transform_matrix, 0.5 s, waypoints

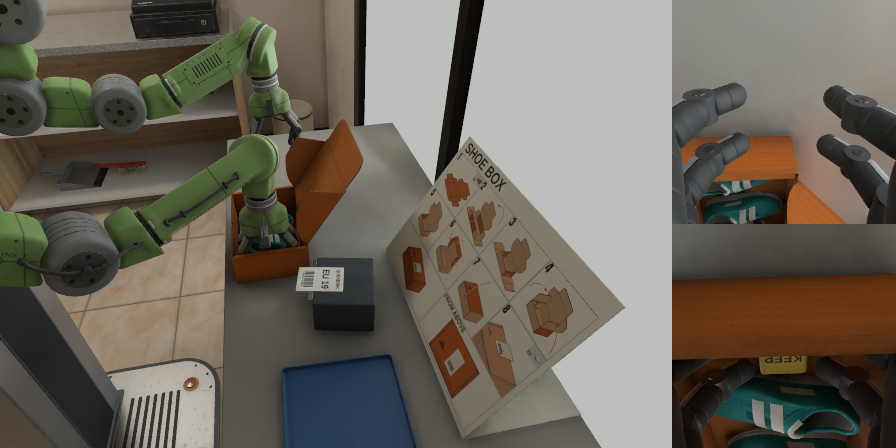R 443 16 24, -1 6 -100, -100 1 1, 41, tips 18 -29 146, 18 29 146, -18 29 147, -18 -29 146. L 499 300 130, 8 0 -100, 100 1 8, 48, tips 18 32 147, 18 -32 147, -18 -31 146, -18 31 147. Base. Camera 467 -672 658, 13 76 -63, 98 -19 -2
right matrix: -0.006 -1.000 -0.009 0.443 -0.998 0.005 0.064 0.016 -0.064 0.010 -0.998 0.024; gripper: 0.041; thumb: 0.018 -0.029 0.146; index: 0.018 0.029 0.146; middle: -0.018 0.029 0.147; ring: -0.018 -0.029 0.146
left matrix: -0.006 0.996 0.084 0.499 1.000 0.006 -0.003 0.300 -0.003 0.084 -0.996 0.130; gripper: 0.048; thumb: 0.018 0.032 0.147; index: 0.018 -0.032 0.147; middle: -0.018 -0.031 0.146; ring: -0.018 0.031 0.147
base: 0.000 0.000 0.000

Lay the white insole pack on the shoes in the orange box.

right matrix: -0.014 -1.000 -0.008 0.429 -1.000 0.014 0.000 -0.005 0.000 0.008 -1.000 0.118; gripper: 0.042; index: 0.018 0.028 0.146; ring: -0.018 -0.030 0.146
left matrix: -0.006 0.996 0.084 0.499 1.000 0.006 -0.002 0.300 -0.002 0.084 -0.996 0.130; thumb: 0.018 0.031 0.147; index: 0.018 -0.031 0.147; middle: -0.018 -0.032 0.146; ring: -0.018 0.032 0.147
